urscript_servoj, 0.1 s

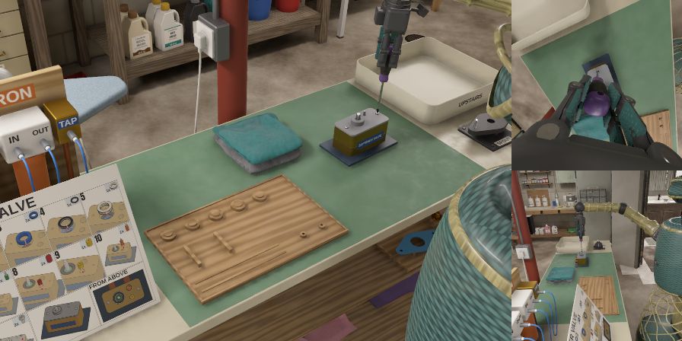R joints 128 62 65 97 107 94 164, 723 -440 260, 4 1 -100, -74 67 -2, 31. Torso joints 521. Base. Camera -243 816 1043, 61 -52 -60, -63 -77 3
servoj([2.2342, 1.0867, 1.1275, 1.6982, 1.8699, 1.6485, 2.8618])
rq_move(185)
set_torso([0.521])
set_base([0.000, 0.000, 0.0000])

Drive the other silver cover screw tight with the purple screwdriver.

servoj([2.2260, 1.0869, 1.1233, 1.6951, 1.8742, 1.6444, 2.8626])
rq_move(205)
set_base([0.000, 0.000, -0.0002])
